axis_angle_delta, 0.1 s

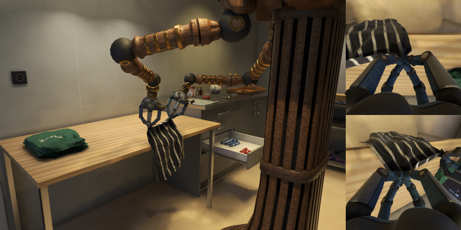R 700 -49 946, 17 47 -87, 67 59 45, 1, tips 0 -11 175, 10 2 174, -1 10 174, -10 -3 173. L 690 161 928, 18 0 -98, -69 71 -12, 5, tips 0 14 174, 9 -1 172, -1 -11 172, -4 2 168. Base. Camera -424 1106 1319, 68 -70 -22, -72 -69 0

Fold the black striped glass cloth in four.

right position: 2.2 0.0 -1.6; rotation: 0.14 0.91 0.38 1.2; gripper: 0.0; thumb: 0.0 2.2 -1.6; index: -3.1 -0.2 -2.6; middle: 0.1 -3.4 -2.8; ring: 3.2 0.3 -2.7
left position: 2.1 0.0 -1.4; rotation: -0.29 0.96 0.04 1.1; gripper: 0.0; thumb: 0.0 -2.1 -1.5; index: -2.8 0.1 -2.2; middle: 0.1 2.9 -2.2; ring: 2.2 -0.2 -1.7
base: 0.0 0.0 0.0
